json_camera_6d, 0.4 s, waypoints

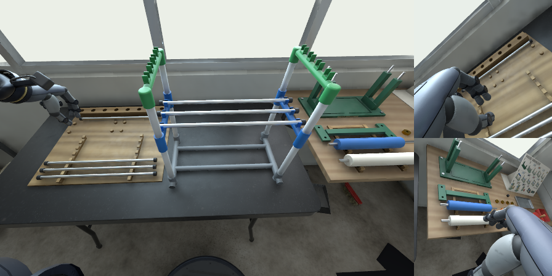R 470 20 338, 0 66 75, 56 -62 55, 96, tips 15 -12 123, 21 106 124, 4 106 125, -13 107 122, -28 104 102. L -406 -61 517, 0 66 75, 3 75 -66, 19, tips 15 -30 125, 24 -63 125, 6 -64 125, -10 -40 66, -22 -39 60. Base. Head 6 49. Camera 610, 0 -66 -75
{"right": {"position": [0.470, 0.020, 0.338], "rotation": [-0.825, -0.425, 0.372, 0.565, -0.618, 0.547], "gripper": 0.096, "thumb": [0.015, -0.012, 0.123], "index": [0.021, 0.106, 0.124], "middle": [0.004, 0.106, 0.125], "ring": [-0.013, 0.107, 0.122], "little": [-0.028, 0.104, 0.102]}, "left": {"position": [-0.406, -0.061, 0.517], "rotation": [1.000, -0.020, 0.018, 0.027, 0.750, -0.661], "gripper": 0.019, "thumb": [0.015, -0.030, 0.125], "index": [0.024, -0.063, 0.125], "middle": [0.006, -0.064, 0.125], "ring": [-0.010, -0.040, 0.066], "little": [-0.022, -0.039, 0.060]}, "base": [0.000, 0.000, 0.000], "head": [0.098, 0.851]}

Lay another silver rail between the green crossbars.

{"right": {"position": [0.470, 0.020, 0.338], "rotation": [-0.825, -0.425, 0.372, 0.565, -0.618, 0.546], "gripper": 0.096, "thumb": [0.015, -0.012, 0.123], "index": [0.021, 0.106, 0.124], "middle": [0.004, 0.106, 0.125], "ring": [-0.013, 0.107, 0.122], "little": [-0.028, 0.104, 0.102]}, "left": {"position": [-0.424, 0.041, 0.634], "rotation": [0.999, -0.025, 0.024, 0.035, 0.750, -0.660], "gripper": 0.019, "thumb": [0.015, -0.030, 0.125], "index": [0.024, -0.062, 0.125], "middle": [0.006, -0.064, 0.125], "ring": [-0.010, -0.040, 0.066], "little": [-0.021, -0.039, 0.059]}, "base": [0.000, 0.000, 0.000], "head": [0.100, 0.850]}
